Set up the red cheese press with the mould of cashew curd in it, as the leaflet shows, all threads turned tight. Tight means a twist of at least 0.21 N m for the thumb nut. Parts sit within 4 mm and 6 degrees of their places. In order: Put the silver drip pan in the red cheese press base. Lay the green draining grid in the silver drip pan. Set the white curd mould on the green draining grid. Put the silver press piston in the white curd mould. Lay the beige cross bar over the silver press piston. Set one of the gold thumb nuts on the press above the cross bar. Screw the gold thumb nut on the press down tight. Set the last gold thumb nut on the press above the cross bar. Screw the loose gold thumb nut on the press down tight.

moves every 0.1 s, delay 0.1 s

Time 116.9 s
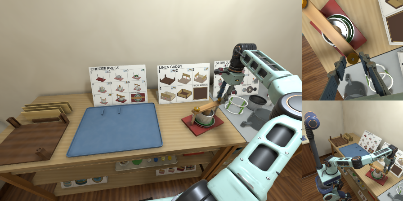C540 R608613393502600500489500599042e600560307 E493540

R500500500500449500500
R500500499500448500500
R500500500499451500482
R499501501499464500500
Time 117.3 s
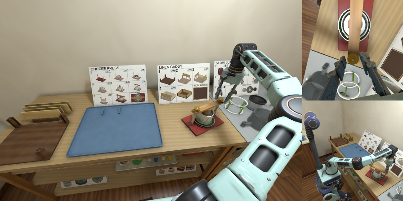C540 R609613392502600500423501563042e601562307 E493540

R499501500500484500500
R500500499500515500500
R500500500500541500500
R500500500500553500500
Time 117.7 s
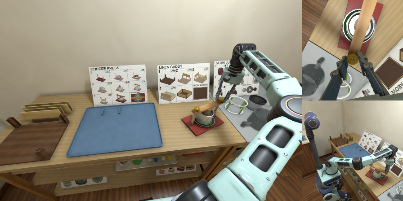C540 R608613393502600500420501561031e601563307 E493540

R500500500501555500500e500497498
R500500500501555500490
R500500500500555500500
R500499500500555500500
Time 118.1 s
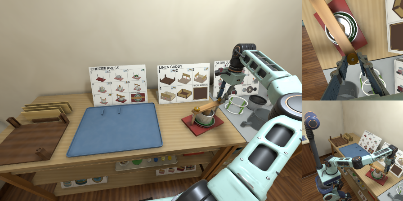C540 R608614393502600500491500600031e600561307 E493540

R500499500501555500500
R500499500501555500500
R500499500501554500500
R500499500501555499500e498494499
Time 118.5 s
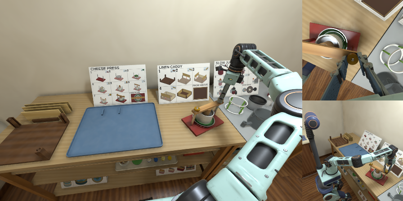C540 R608614393501600500568499573031e599558307 E493540

R500499500500555499500
R500499500500555500500
R500499500501555500500
R500499500501555499500
